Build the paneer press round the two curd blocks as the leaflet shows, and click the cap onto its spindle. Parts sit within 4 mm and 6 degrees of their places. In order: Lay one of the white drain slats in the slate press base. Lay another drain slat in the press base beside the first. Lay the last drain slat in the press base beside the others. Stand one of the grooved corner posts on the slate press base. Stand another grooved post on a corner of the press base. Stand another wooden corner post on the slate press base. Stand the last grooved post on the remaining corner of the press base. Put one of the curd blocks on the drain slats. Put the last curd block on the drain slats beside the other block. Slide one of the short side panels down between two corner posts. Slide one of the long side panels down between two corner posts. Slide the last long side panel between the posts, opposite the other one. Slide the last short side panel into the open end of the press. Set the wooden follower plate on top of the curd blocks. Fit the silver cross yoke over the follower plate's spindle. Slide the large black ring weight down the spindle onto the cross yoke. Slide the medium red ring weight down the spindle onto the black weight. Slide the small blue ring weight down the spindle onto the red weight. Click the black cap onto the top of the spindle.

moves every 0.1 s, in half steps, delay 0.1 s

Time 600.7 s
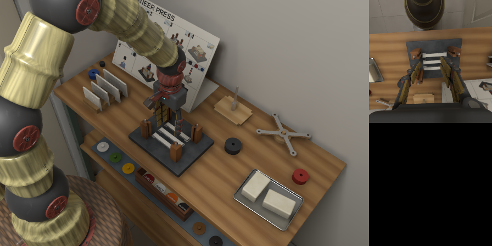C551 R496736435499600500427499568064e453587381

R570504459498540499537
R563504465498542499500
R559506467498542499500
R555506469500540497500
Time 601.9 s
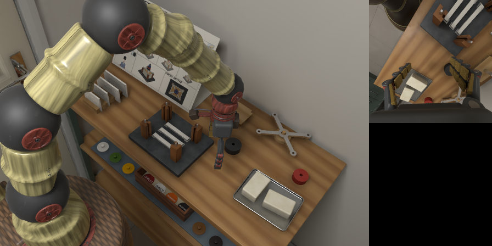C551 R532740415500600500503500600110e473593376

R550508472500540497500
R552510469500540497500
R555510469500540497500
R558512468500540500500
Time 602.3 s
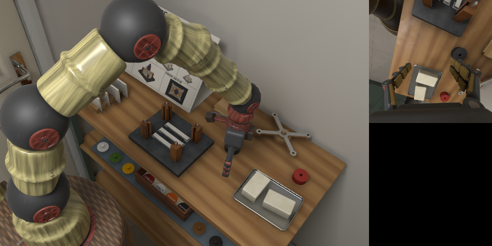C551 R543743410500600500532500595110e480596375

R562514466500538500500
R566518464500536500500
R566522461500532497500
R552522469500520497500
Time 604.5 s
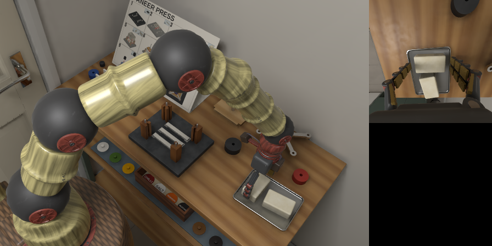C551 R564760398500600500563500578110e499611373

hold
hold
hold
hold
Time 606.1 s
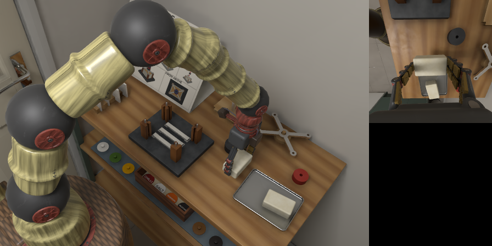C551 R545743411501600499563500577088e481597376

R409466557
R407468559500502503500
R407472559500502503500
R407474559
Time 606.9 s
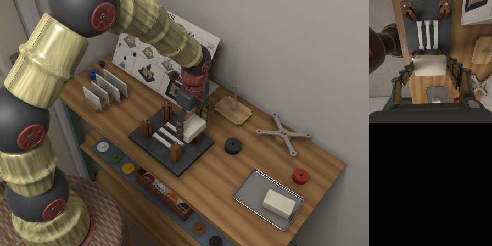C551 R509733435501600499565500576088e458588381

R463508523
R484516508
hold
R500502497
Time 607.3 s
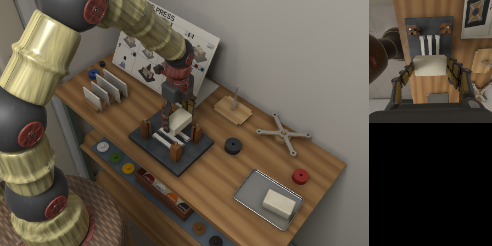C551 R500734441501600500565500576088e455588384

hold
hold
hold
hold
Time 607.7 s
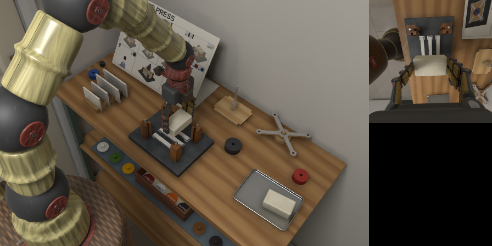C551 R499735441500600500565500576088e455588384

R504496495
R504496495
hold
hold
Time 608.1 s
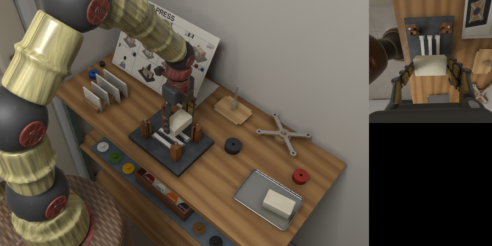C551 R500735441500600500565500576088e456588384

R498508499
R498524499500498500500
R500540497
R501550498
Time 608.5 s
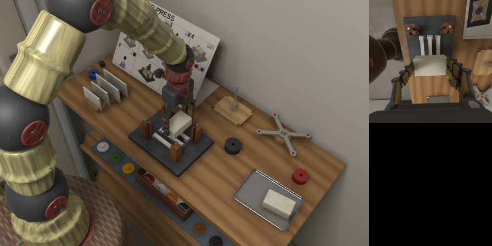C551 R500739441500600500565500576088e457590386

R501554498
R500556497
R500548497
R499540494
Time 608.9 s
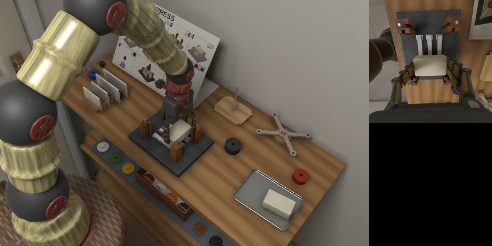C551 R500752441500600499565500576088e462597393

R501526496
R500514497
R501502498
hold
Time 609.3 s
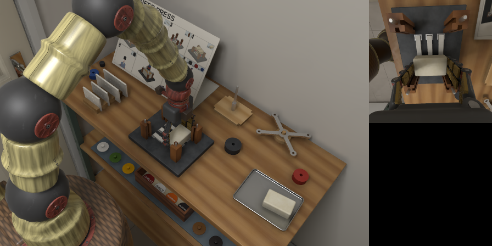C551 R500756441500600500565500576088e464599394

hold
R501496498
hold
hold
hold
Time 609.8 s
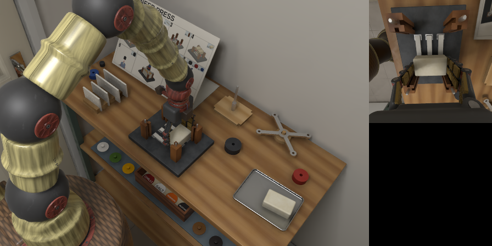C551 R500756441500600500565500576088e464599395

R500498497500500500511
hold
hold
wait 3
R500496497
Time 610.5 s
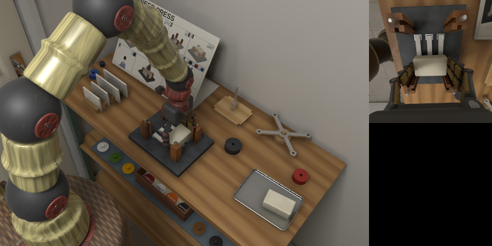C551 R500756441500600500565500576097e464599395

hold
hold
R500480497
R500458497500500500510
R501428496
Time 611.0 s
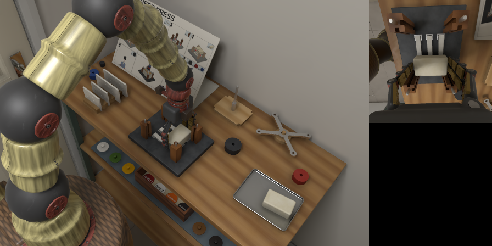C551 R500755441500600500565500576100e463599394

R503410492500502500500
R515398486500512500500
R529396477499524502500
R549406464499532502500
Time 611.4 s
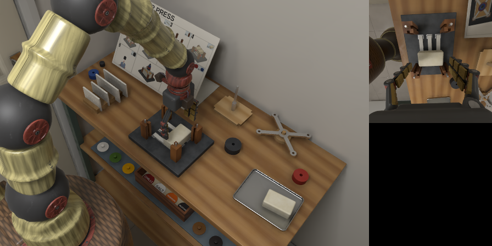C551 R501739440501600500567499574110e457590385

R564422453499536502500
R573446444499538502500
R578466441499538502500
R581484440498540499500
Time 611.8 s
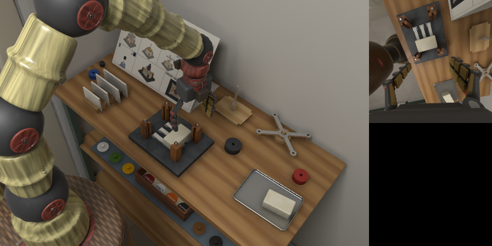C551 R513723432500600500583500556110e456584376

R580496442498540499500
R575504441498540499500
R574510443498540499500
R573516444498538499500
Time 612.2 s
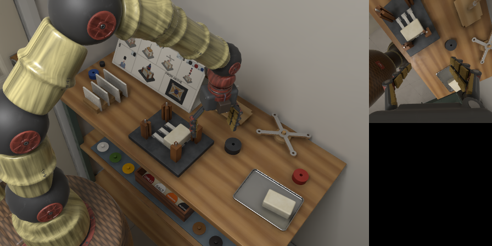C551 R529721421500600501595500531110e463585372

R572520446498538499500
R569524446498540499500
R571528448498540499500
R572532446498540499500
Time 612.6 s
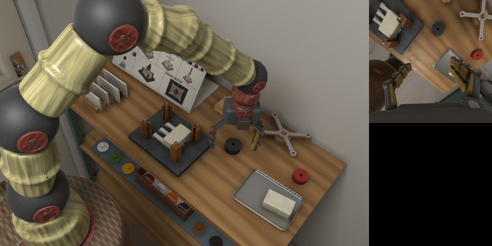C551 R543726410499600500600501504110e472589371

R572534446500538497500
R574538443500538497500
R577544442500538497500
R578550441498538499500
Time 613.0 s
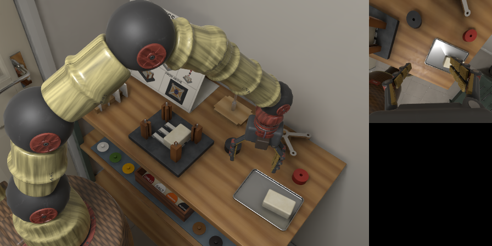C551 R558733399499600500597501476110e484595369

R577554442498534499500
R571554448500526497500
R560552455500518497500
R538542468
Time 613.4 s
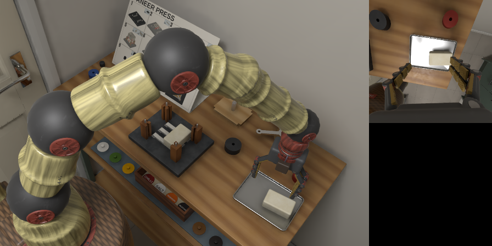C551 R574744388499600500589501454110e498605366

R521532481
R506516492498500496500
hold
hold
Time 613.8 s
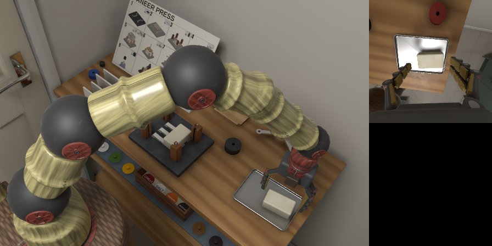C551 R580751383499600500587501451110e504611364

hold
hold
hold
hold
R496496502
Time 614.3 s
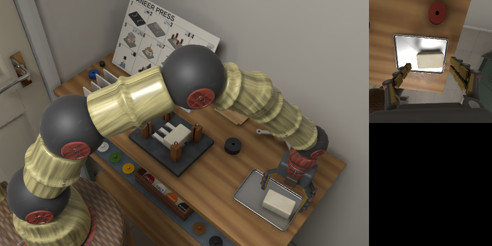C551 R580751383500600500587500451110e503611364

hold
hold
hold
R498516499
R497534498
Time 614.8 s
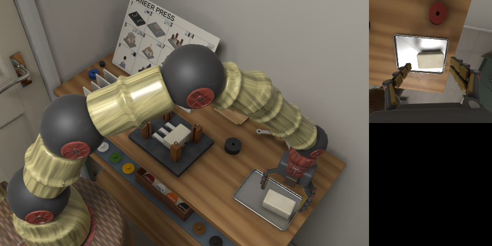C551 R580751383500600500587500451110e503611365

R496548499
R497544500500500500475
R496532499
R496518499
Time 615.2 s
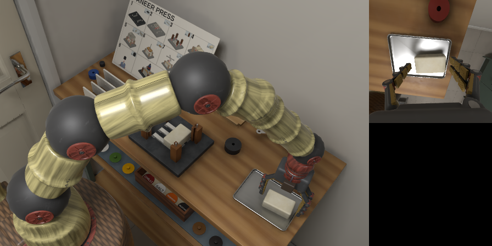C551 R580760383500600500587500451110e507616365

hold
hold
hold
hold
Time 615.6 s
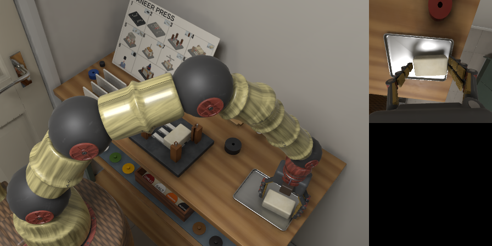C551 R580763383500600500587500451098e508618366

hold
hold
R497482500500500500494
R495464504
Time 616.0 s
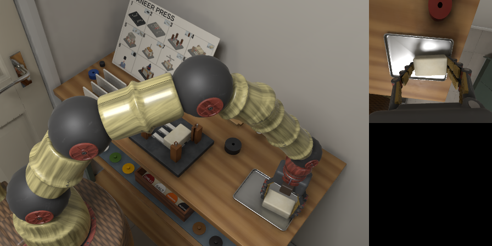C551 R580762383500600500587500451089e508618366

R483448513
R462444524500496500500
R438444541500486500500
R423448555500474500500
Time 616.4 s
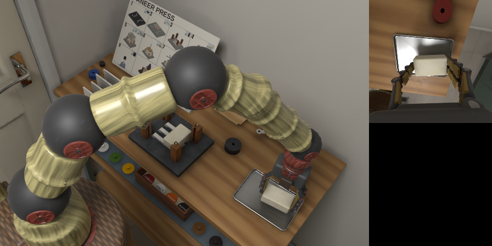C551 R577755386500600500587500451089e503612366

R413456561499466502500
R415462559500462503500
R419466557500462503500
R423470555500462503500
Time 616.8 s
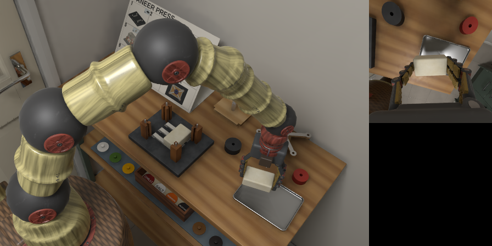C551 R561746398501600499596499471088e491602371

R424474553502460501500
R425476552502460501500
R428478551502460501500
R431478551499460502500
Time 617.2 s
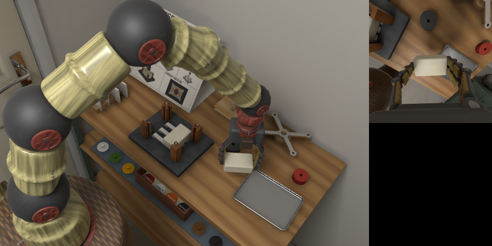C551 R546741409501600500600499499088e480596374

R429480550499460502500
R429480550502462501500
R429482550502462501500
R429482550502460501500
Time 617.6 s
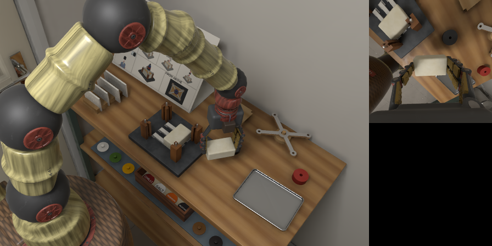C551 R531738419501600499596499526088e471592377

R426482550500460503500
R424484553500460503500
R420484555502462501500
R416484560502462501500
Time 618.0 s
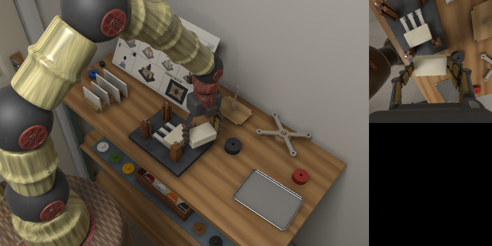C551 R517735430501600499585500552088e463589380

R411486561502464501500
R409488563500466503500
R420494555500476503500
R436500547
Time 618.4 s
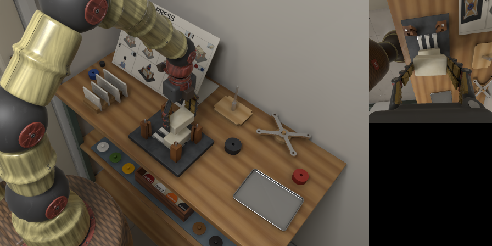C551 R499733443501600499569500572088e454588384

R462508529502496501500
R482512514
R496510502
R500502497
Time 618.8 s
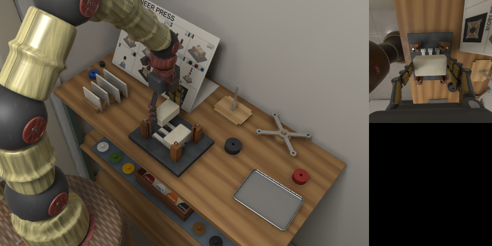C551 R489734450501600499565500576088e451589388

hold
hold
hold
hold
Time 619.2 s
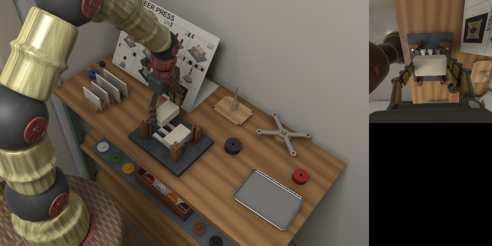C551 R489735450501600500565500576088e451589388

R502496497
hold
hold
R501496496
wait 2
